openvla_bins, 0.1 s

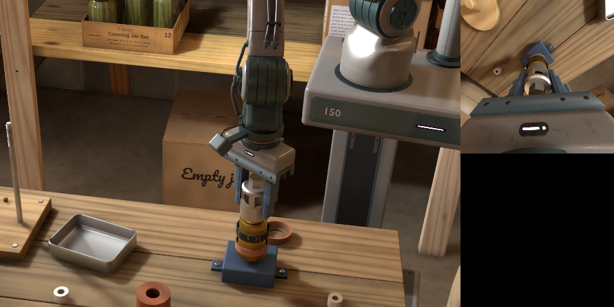R 40 82 1268, -5 85 52, -74 -38 55, 46. Base. Camera 879, 5 -85 -52

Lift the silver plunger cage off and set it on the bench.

128 127 128 128 128 128 85 128 128 128
